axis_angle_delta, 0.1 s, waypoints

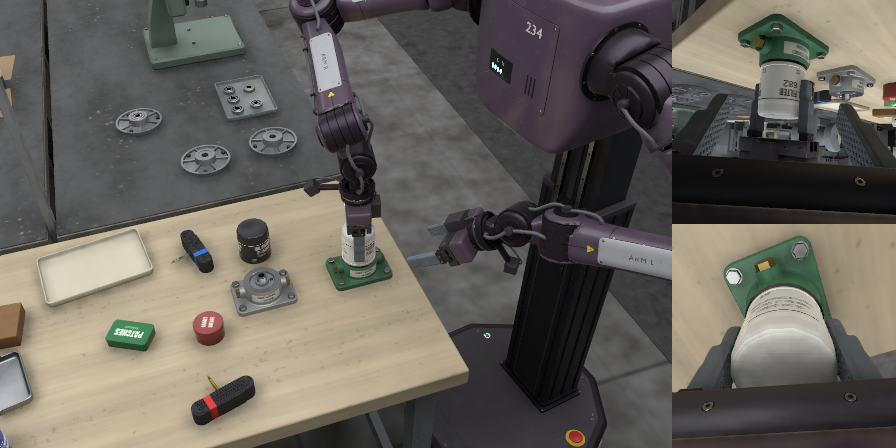R 372 -121 878, 0 1 -100, -41 -91 0, 67. L 290 -2 932, 46 -67 -59, 83 57 0, 88. Base. Camera 859 814 1859, -32 -68 -66, -89 45 -3

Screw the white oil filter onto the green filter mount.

right position: -0.2 0.0 0.0; rotation: -0.03 -0.01 -1.00 25.5; gripper: 5.7
left position: 0.0 0.0 0.0
base: 0.0 0.0 0.1
